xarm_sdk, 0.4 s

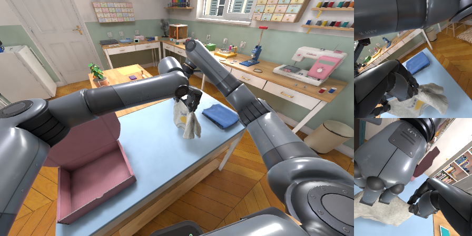R 631 -152 233, 0 0 -100, -22 98 0, 0, tips 13 39 123, 24 51 125, 6 45 63, -14 43 56. L 533 -198 235, -2 -1 -100, -44 90 0, 0, tips 15 -37 124, 24 -50 125, 6 -50 123, -13 -48 121. Base. Head -14 43. Camera 131 -21 579, 71 -18 -68, -25 -97 0
right.set_servo_cartesian([631.3, -152.1, 232.9, 179.9, 0.1, -167.5])
right.set_gripper_position(0)
right.move_thumb(13.2, 39.2, 123.4)
right.move_index(23.8, 50.6, 124.9)
right.move_middle(5.6, 45.0, 63.2)
right.move_ring(-13.6, 43.4, 56.2)
left.set_servo_cartesian([532.6, -198.2, 234.9, 179.8, -1.3, -153.6])
left.set_gripper_position(0)
left.move_thumb(14.8, -36.9, 123.6)
left.move_index(23.7, -49.8, 124.7)
left.move_middle(5.6, -50.1, 123.2)
left.move_ring(-12.6, -48.1, 121.3)
base.move(0.0, 0.0, 0.0)
head.move(-14.3, 43.0)

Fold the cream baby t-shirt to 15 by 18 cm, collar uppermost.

right.set_servo_cartesian([646.9, -198.7, 218.6, 179.7, 0.1, -169.4])
right.move_thumb(18.8, 60.0, 115.4)
right.move_index(21.9, 29.5, 114.5)
right.move_middle(5.6, 45.0, 63.1)
right.move_ring(-13.4, 43.4, 56.1)
left.set_servo_cartesian([547.0, -245.6, 220.2, 179.8, -1.4, -152.6])
left.move_thumb(20.1, -63.8, 112.4)
left.move_index(22.7, -32.5, 116.5)
left.move_middle(5.6, -44.2, 120.4)
left.move_ring(-12.7, -48.7, 121.2)
head.move(-14.2, 42.9)
